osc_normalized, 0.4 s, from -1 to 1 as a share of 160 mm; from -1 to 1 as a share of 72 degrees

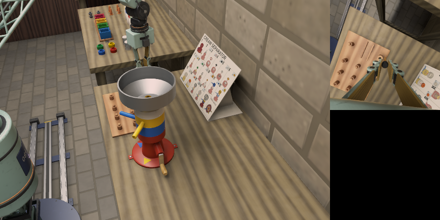R 738 404 130, 0 0 -100, 95 31 -1, 21. Camera 487 -977 974, 20 76 -62, 96 -28 -4

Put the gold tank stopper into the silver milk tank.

[-0.004, -0.030, 0.403, 0.000, 0.000, 0.000, 0.82]
